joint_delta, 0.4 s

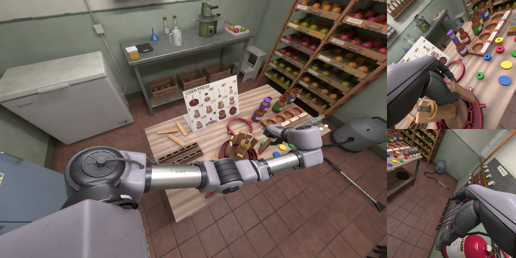R joints 32 93 125 89 -85 35, 423 -451 501, 0 0 -100, 100 0 0, 96, tips 15 -12 123, 26 105 124, 5 106 125, -16 106 122, -40 102 103. L joints 57 -15 41 -44 -91 73, 696 215 214, -2 1 -100, -41 -91 0, 14, tips 16 -26 124, 22 -65 126, 5 -45 63, -12 -43 56, -28 -40 51. Torso joints 785. Base. Head 65 54. Camera 190 66 789, 24 53 -81, 91 -42 0

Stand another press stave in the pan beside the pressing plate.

R497506499503507500500 L460494557478460522486t503486496i499513496m500500500r500500500l500500500 B500500500
